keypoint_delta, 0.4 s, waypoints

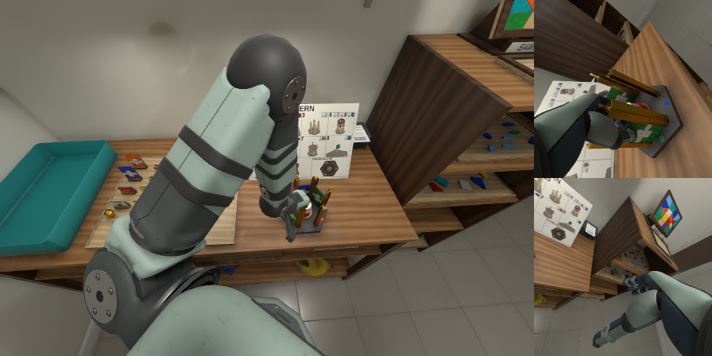R 402 262 82, 0 100 1, 55 -1 84, 81, tips 13 -10 103, 18 89 104, 3 90 105, -11 90 102. L 93 583 311, -6 98 17, -84 4 -54, 8, tips 12 -27 104, 20 -48 105, 4 -48 105, -9 -36 47. Base. Head 33 53. Camera 684, 0 80 60, 100 0 0

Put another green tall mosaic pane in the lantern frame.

R500500500500500501500500501 L499446500491501495510500507t500504500i500494500m501493500r501502508 B500500500
